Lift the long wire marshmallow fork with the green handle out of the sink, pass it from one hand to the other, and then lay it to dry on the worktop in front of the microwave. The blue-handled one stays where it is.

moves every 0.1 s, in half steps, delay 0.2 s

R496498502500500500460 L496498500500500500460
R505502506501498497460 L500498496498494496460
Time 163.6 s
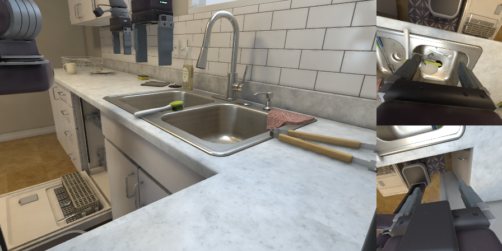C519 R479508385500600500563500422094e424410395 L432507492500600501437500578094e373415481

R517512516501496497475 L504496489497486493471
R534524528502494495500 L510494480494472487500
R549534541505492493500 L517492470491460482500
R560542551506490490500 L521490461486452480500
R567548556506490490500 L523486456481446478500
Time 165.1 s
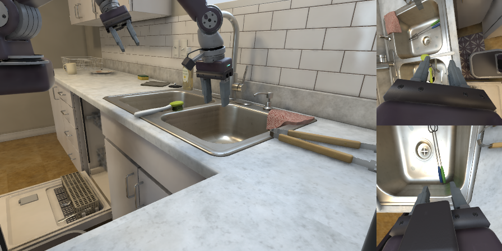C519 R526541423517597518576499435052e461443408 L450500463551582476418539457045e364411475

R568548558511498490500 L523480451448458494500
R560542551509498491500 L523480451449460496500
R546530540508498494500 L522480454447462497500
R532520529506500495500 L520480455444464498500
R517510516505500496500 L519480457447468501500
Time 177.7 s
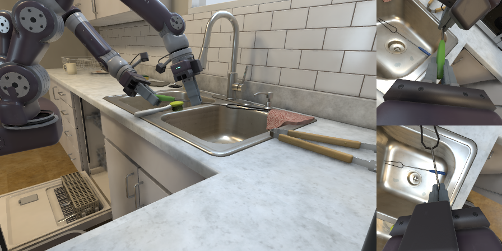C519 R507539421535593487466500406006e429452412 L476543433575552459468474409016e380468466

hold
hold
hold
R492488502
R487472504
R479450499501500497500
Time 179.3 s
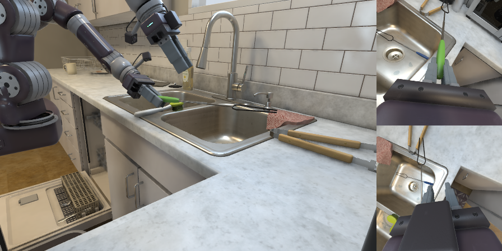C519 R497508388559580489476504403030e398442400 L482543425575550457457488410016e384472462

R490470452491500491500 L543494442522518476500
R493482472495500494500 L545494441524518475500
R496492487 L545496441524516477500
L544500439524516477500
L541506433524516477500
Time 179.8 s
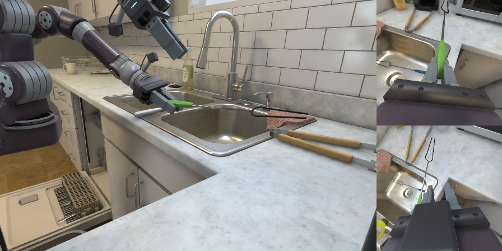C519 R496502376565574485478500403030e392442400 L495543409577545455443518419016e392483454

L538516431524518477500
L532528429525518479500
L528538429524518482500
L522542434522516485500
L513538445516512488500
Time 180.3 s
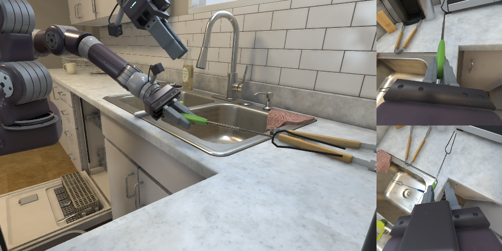C519 R496502376565574485477500403030e392442400 L505549391577543453437545437016e401499444

L507528463512508492500
Re504498498 L503516479506506495500e506546488
hold
hold
hold
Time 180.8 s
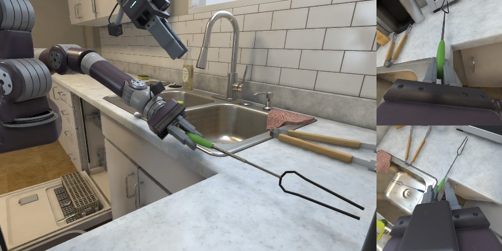C519 R495503376565574485477500403030e392442400 L508557382576543452436555447016e403512439

hold
hold
hold
R499498503 L496498502
hold
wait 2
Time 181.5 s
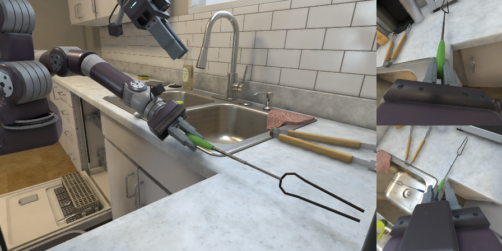C519 R496502376565574485477500403030e393442400 L508556382577542452436555447016e404511439

R496498502 L496500502
L496504502
L496508502
L496510502
L496510502
L496508502
L496512502
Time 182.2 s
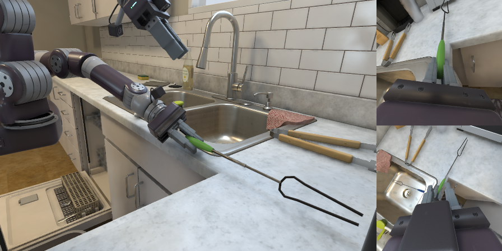C519 R496502376565574485477500403030e393442400 L508559382577542452436555447016e404513439

L496498502
hold
hold
hold
hold
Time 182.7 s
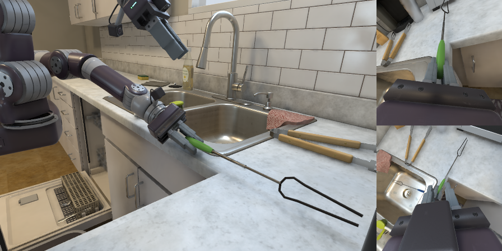C519 R496502376565574485477500403030e393442400 L508559382577542452436555447016e404513439

hold
L496496502500500500511
L496492502
hold
L496496500
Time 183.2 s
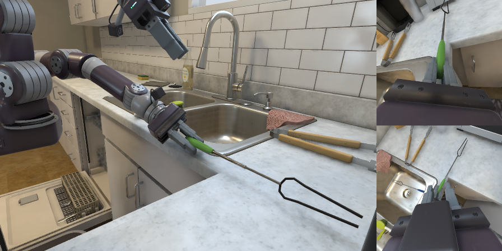C519 R496502377565574485477500403030e393442400 L508558382577542452436555447027e404513439

hold
hold
hold
hold
hold
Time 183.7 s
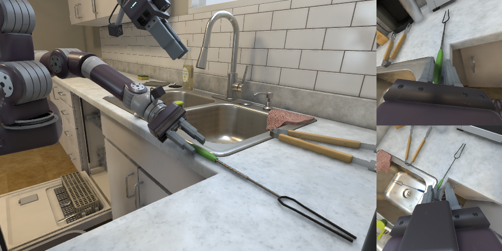C519 R496502376565574485477500403030e393442400 L508558382577542452436555447027e404513439

L486496509
L477494516
L465492524
L456496528
L460496524
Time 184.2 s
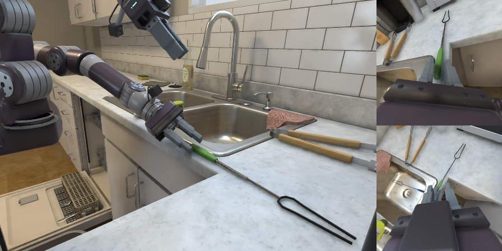C519 R496502376565574485477500403030e393442400 L504557384577542452436555446027e400510441

L472498516
L486498509
L495498503
hold
hold
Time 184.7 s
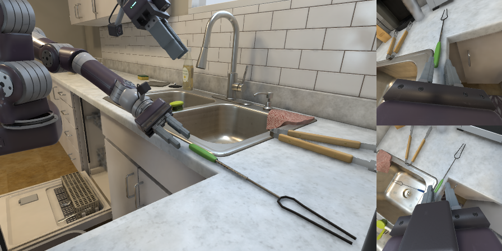C519 R496502376565574485477500403030e393442400 L499557388577542452436555447027e395509444

L496498502500500500473
hold
hold
hold
hold
hold
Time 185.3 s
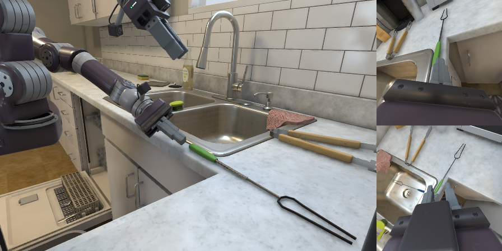C519 R496502376565574485477500403030e393442400 L498557388576543452436555447000e395509444

hold
Re504500498 Le497512499
L500500504
L506504513
L513504518
L516506515
L516506506
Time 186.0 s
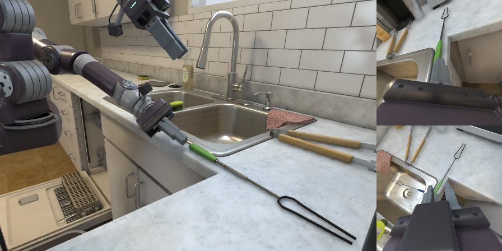C519 R496502376565574485477500403030e393442400 L500558390577542452436555447000e395511445

L516502492
L515498481
L516498477
L516498477
L515498480
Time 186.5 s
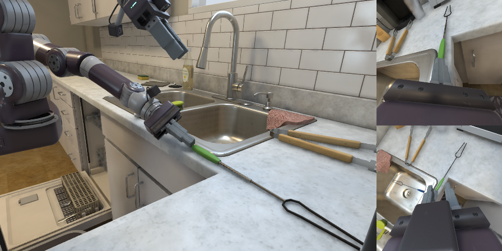C519 R496502376565574485477500403030e393442400 L505559387576543452436555447000e401512443

L512496479
L512498479
L507500488500500500500
Re502500499 L503500496e500526496
Le497518499
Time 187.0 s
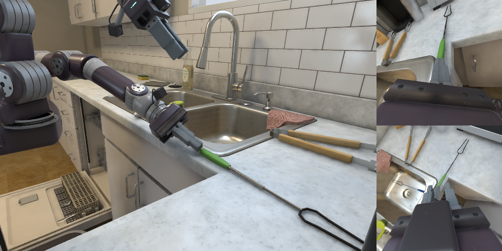C519 R496502376565574485477500403030e393441400 L509559382576543452436555447000e404515439

hold
hold
hold
hold
hold
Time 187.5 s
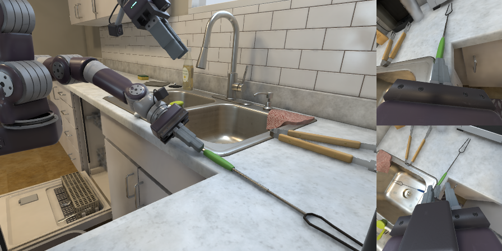C519 R496502376565574485477500403030e393442400 L510559382577542452436555447000e404518439

hold
hold
L487490506
Re502500499 L477484513e487462506
L468476522
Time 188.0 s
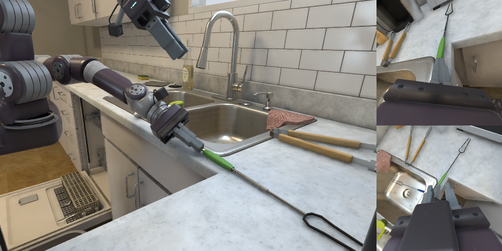C519 R496502376565574485477500403030e392443400 L509558382577542452436555447000e404516439

L461462534
L456462543500500500540
L463446547500500500540
L469452542501500502540
L479466530501500502521
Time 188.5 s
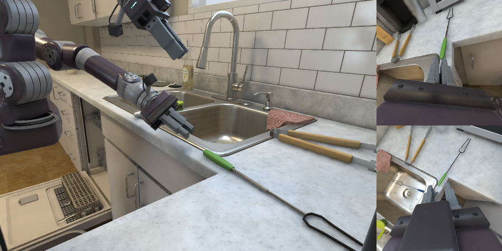C519 R496502377565574485477500403030e393442400 L501548391577541452436555446039e395505446

L486480518
hold
hold
hold
hold
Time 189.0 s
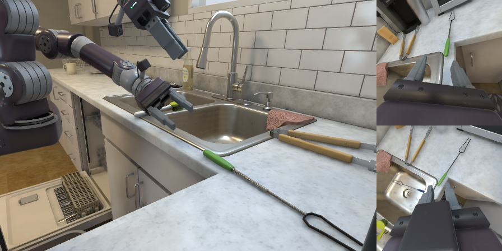C519 R496502376565574485477500403030e393442400 L498543395577542452436555446060e392499449

hold
hold
hold
hold
hold
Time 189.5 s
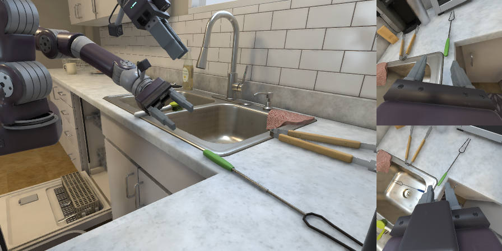C519 R496502376565574485477500403030e393442400 L498543395577542452436555446060e392499449

hold
hold
hold
hold
hold
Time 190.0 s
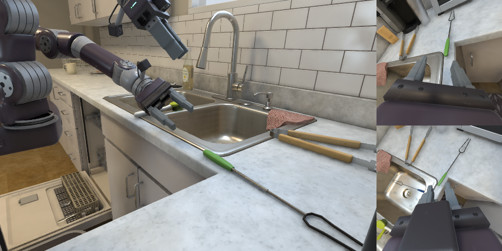C519 R496502376565574485477500403030e393442400 L498544395577542452436555446060e392499449

done
